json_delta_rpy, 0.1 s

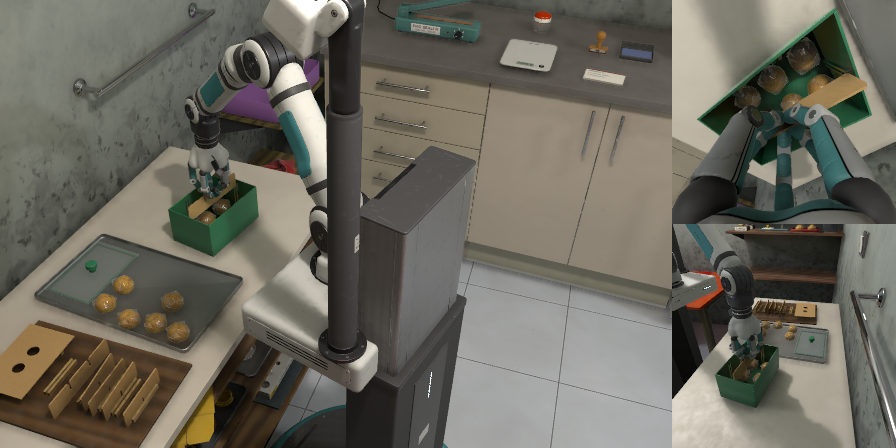R 592 -158 131, 2 0 -100, 100 8 2, 9, tips 0 -11 146, 13 -5 146, 7 11 146, -8 11 146, -13 -5 146. Base. Camera -548 920 1223, 45 -65 -62, -82 -57 0

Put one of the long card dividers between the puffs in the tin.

{"arm": {"position": {"x": -0.1, "y": -0.1, "z": -7.4}, "grip": 0.00}}
